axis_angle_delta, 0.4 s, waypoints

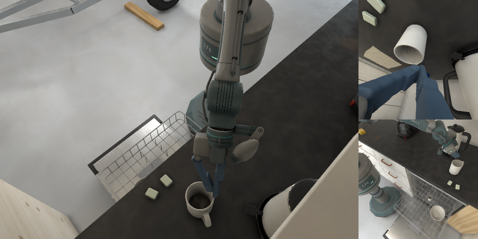R 721 518 1075, 52 39 -76, -61 79 -1, 0. Camera 902 640 1738, -34 -44 -83, -73 68 -6

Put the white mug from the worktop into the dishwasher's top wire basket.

position: 0.0 0.0 0.0; gripper: 3.3
